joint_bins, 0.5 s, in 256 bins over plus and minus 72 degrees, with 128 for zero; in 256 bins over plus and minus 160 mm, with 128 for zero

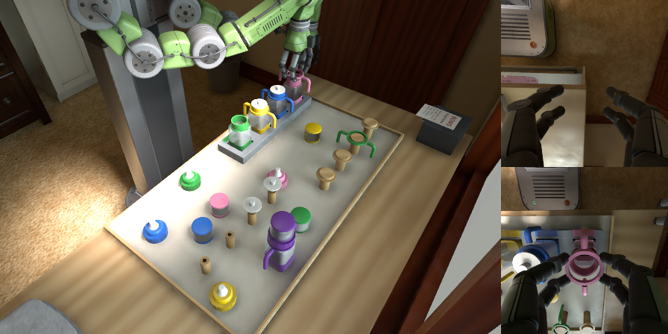R joints -59 27 47 44 109 160 77, 355 263 138, 0 0 -100, -3 100 0, 43, tips 19 -29 146, 18 30 146, -18 29 146, -18 -29 146. L joints 58 -39 84 62 128 137 -19, 265 486 28, 0 0 -100, -1 100 0, 62, tips 18 39 146, 18 -39 146, -18 -39 146, -18 39 147. Torso joints 601. Base. Camera 883 -626 760, -43 54 -72, 78 62 0

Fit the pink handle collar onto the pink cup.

128 111 126 158 145 109 144 56 128 128 128 128 128 128 128 128 128 128 128 128 128 128 128 128 128 128 128 126 128 128 128 128 128 128 128 128 128 128 128 128 128 128 128 128
